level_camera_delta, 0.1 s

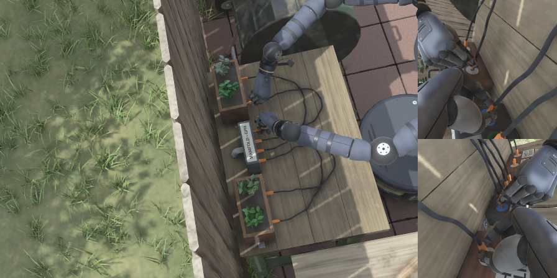R -91 1843 933, -59 80 -9, 15 0 -99, 0, tips 14 36 124, 16 57 126, 7 45 62, -10 43 56, -22 42 51. L -70 1842 805, -60 79 -8, 12 -1 -99, 0, tips 14 -37 124, 17 -57 126, 7 -45 62, -11 -43 56, -22 -42 51. Base. Camera 1894, -14 91 39, 99 15 0

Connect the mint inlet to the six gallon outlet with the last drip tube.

R495500501500500500500t504515495i502485495m500500500r499499501l500500500 L494500498500500500500t502486495i502514495m500500500r500500500l501500501 B500500500
